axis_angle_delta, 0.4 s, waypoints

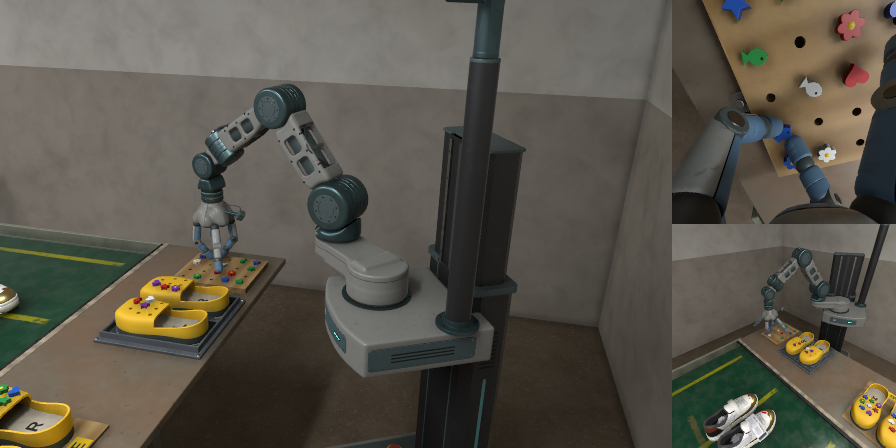R 391 -429 18, 0 0 -100, 100 0 0, 10, tips 0 -15 157, 117 0 144, 0 14 157, -119 0 143. Base. Camera 451 1114 722, -24 -90 -37, -97 25 2

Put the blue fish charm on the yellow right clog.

position: 0.0 0.0 0.4; gripper: 0.8; thumb: 0.0 0.1 0.0; index: 0.0 0.0 0.0; middle: 0.0 -0.1 0.0; ring: -0.1 0.0 -0.1
base: 0.0 0.0 0.0
